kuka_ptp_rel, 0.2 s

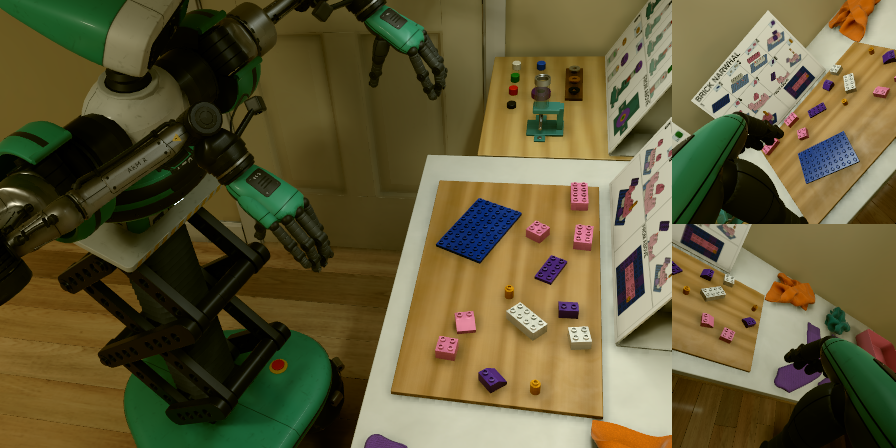R joints 130 53 -94 130 79 -85 77, 449 -111 1025, 0 0 -100, 100 0 0, 96, tips 15 -12 123, 21 106 124, 4 106 125, -13 107 122, -28 104 102. L joints 138 81 -94 128 87 -86 47, 443 269 1073, 0 0 -100, -100 0 0, 96, tips 15 12 123, 21 -106 124, 4 -106 125, -13 -107 122, -28 -104 102. Torso joints 184. Base. Camera 1013 -729 1743, -47 61 -64, 85 51 -14

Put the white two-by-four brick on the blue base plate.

R: PTP_REL {A1 -0.20, A2 -0.21, A3 -0.16, A4 -0.46, A5 -0.13, A6 0.18, A7 -0.22}
L: PTP_REL {A1 -0.23, A2 -0.28, A3 -0.20, A4 -0.42, A5 -0.15, A6 0.24, A7 -0.12}
SET_base({forward 7.7, left -0.1, turn_left 0.67})
